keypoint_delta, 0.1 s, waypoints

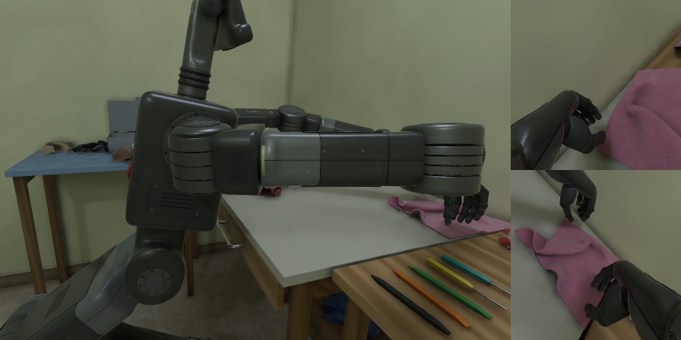R 523 299 691, 1 100 1, 81 -1 58, 31, tips 15 24 124, 21 70 125, 4 70 125, -13 70 121, -28 73 109. L 580 288 902, 37 93 0, -93 37 0, 21, tips 15 -29 124, 21 -65 125, 4 -66 125, -13 -66 122, -28 -68 110. Base. Camera 1139, 1 26 96, 100 -4 0

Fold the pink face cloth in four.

R501513501497500497505500503t500500500i500500500m500500500r500500500l500500500 L503517500497501500505498501t500500500m500500500r500500500l500500500 B500499500
